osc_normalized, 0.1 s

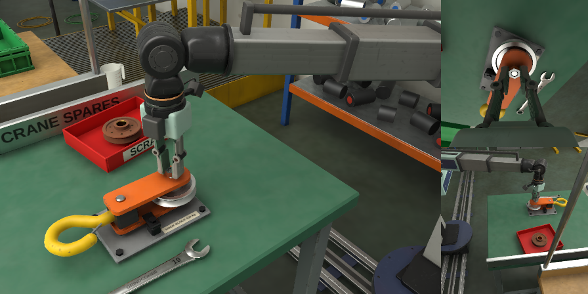R 780 -330 100, 0 0 -100, -42 91 0, 18. Base. Camera 1075 203 581, -49 -64 -59, -79 61 0

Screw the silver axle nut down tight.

[0.000, 0.000, 0.000, 0.000, 0.000, -0.322, 0.81, 0.000, 0.000, 0.000]
